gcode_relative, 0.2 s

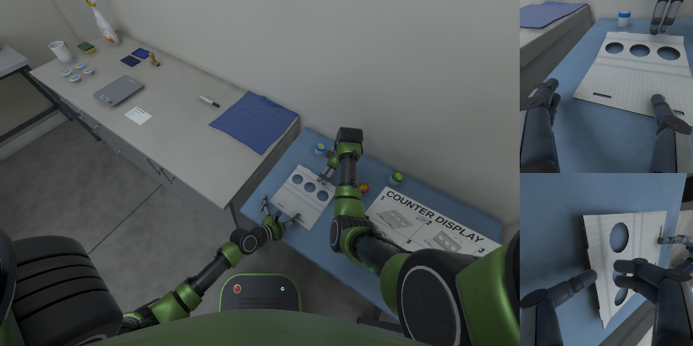R 535 -268 31, -44 36 -82, -64 52 57, 21, tips 0 -20 130, 12 17 130, -12 17 130. L 417 -84 24, 83 -32 -45, -42 -90 -13, 126, tips 0 75 145, 12 -74 147, -12 -74 147. Base. Camera 100 1 830, 51 0 -86, 0 -100 0

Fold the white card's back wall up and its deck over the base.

T1 G91 G1 X-4.5 Y3.4 Z18.6 A-0.2 B-0.3 C-0.1 S16.5
T1 M100 (thumb) 0.0 1.6 -1.6
